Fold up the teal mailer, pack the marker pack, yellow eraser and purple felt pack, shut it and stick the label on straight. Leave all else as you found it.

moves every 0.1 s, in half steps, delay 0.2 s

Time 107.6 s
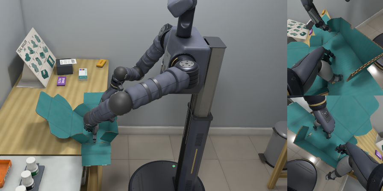C533 R468743584531595505406532486092t515493624i521600625m504600625r487601622l472600604e500722656 L447766555500600501517500401044t515494624i516414626m506457574r490460566l479461560e483664485

R497574501 Li499500500
R487568498501500496500 Lt500498500
R471542497501500491500 Lt500497500
R456516494502500487500
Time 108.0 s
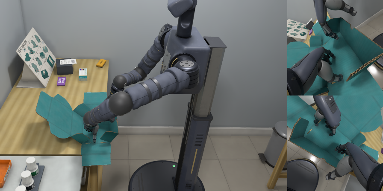C533 R469757584533594505407533487092t515493624i521600625m504600625r487601622l472600604e503724657 L447766555500600501517501401044t515494624i515414625m506457574r490460566l479461560e483664485

R450504492501500484500 Li499500500
R451498491501500484500e460480478 Lt500497500
R453498495502500487500e451472486
R462504496502500487500t501506502e457472493 L501512496t500497500
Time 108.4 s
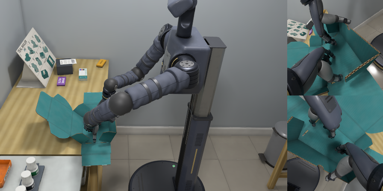C533 R461759583543590506411543487096t514490623i521600625m504600625r487601622l472600604e500723654 L447766555500600501517500401044t515494624i515413625m506457574r490460566l479461560e483664485

R478516497501500488500t501507502e473480497 L500494493t500496500
R490518500500500493500t501509502e487490501 L500468486503500499500i499502500
Rt501512503 L501440477512500503500t501500500
R503516502t502512503i501504499m500502500 L504420466519498503500t500502500i501500500
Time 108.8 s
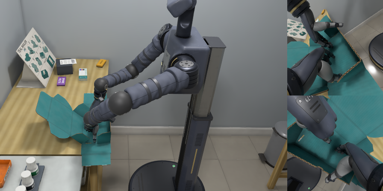C533 R454759582551586507415551487096t514486622i520597626m504599625r487601622l472600604e491717651 L447765554501600500517500401041t515491624i514413625m506457574r490460566l479461560e483663485

R503516502t501512503i501505499 L503406456525498502500
Rt501513504 L499412458526494498500
Rt502514504i501506499m500502501 L496436466524484490500
Rt502515504 L492462476522478481500
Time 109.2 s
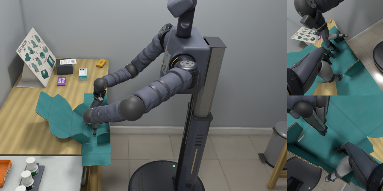C533 R454759582551586506415551487094t514489623i521597626m504599625r487601622l472600604e490717651 L448746546498599515518515403042t515492624i515413625m506457574r490460566l479461560e494659471

R502518504503500499500t502510503i500503499m500500501r500498500l500502499 L490482483517474478500
Rt501510503i500497500m500497500r500494500l500496502 L489494488516472477500
Rt501509503l500495503 L491498489516472477500
Rt501509503 L491498489516472477500
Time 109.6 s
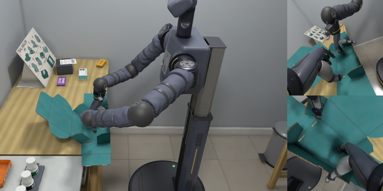C533 R454759582551586507415552487096t514487623i521600626m504599626r487600622l472601604e490717651 L447738542506595530537525411042t515492624i515413625m506457574r490460566l479461560e503659464

R505516503 L491496489514472476500
L491496489514472476500
L492498487516474477500
L493498488515474478500
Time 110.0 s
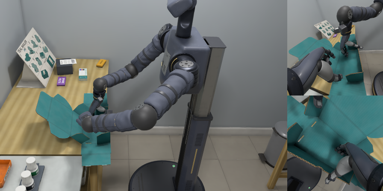C533 R454759581551586507415551487096t514485622i521598626m504597626r487595622l472595607e490717651 L446737540515589542559526424042t515492624i515413625m506457574r490460566l479461560e506661462

R505516503 L493496488515472478500
L492496490516472477500
L493498488516472477500
L493498488515472478500
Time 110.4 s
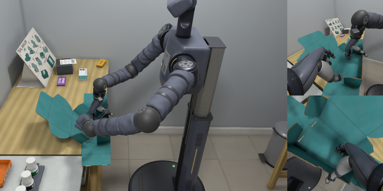C533 R454759581551586507415551487096t513485622i521598626m504597626r487595622l472595607e490717651 L445736538519581556577523441042t515492624i515413625m506457574r490460566l479461560e509662460

L493496488515472478500
L495496489516474477500
L495498489516474477500
L494498491515472478500
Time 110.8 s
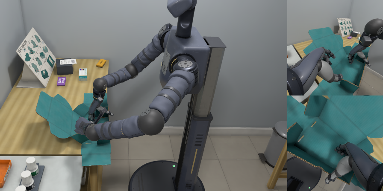C533 R454759581551586507415551487096t513485622i521597626m504597626r487595622l472595607e490717651 L444735536519570569591514461042t515492624i515413625m506457574r490460566l479461560e512663459

L495498489515472478500
L495498489516474477500
L495498489515474478500
L496498492511476481500
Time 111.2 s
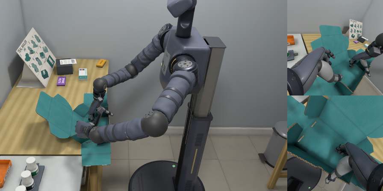C533 R454759581551586507415551487096t513485622i521597626m504597626r487595622l472595607e490717651 L443733534514559579598502481042t515492624i515413625m506457574r490460566l479461560e516664457

L497498493508482484500
L498498496507490490500
hold
L497502501
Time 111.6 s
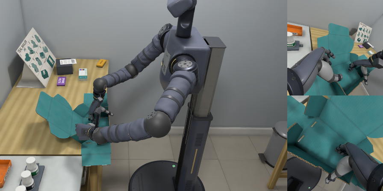C533 R454759581551586507415551487096t513485622i521597626m504597626r487595622l472595607e490717651 L442732533509551586599489496042t515492624i515413625m506457574r490460566l479461560e518663456

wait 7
L496502499
hold
hold
hold
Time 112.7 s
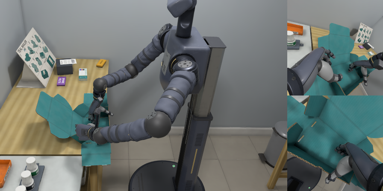C533 R454759581551586507415551487096t513485622i521597626m504597626r487595622l472595607e490717651 L442732533508550586599489497042t515492624i515413625m506457574r490460566l479461560e518664456

L493508503506496499500
L487516508514492497500
L479524513524488497500
L474528514528484497500
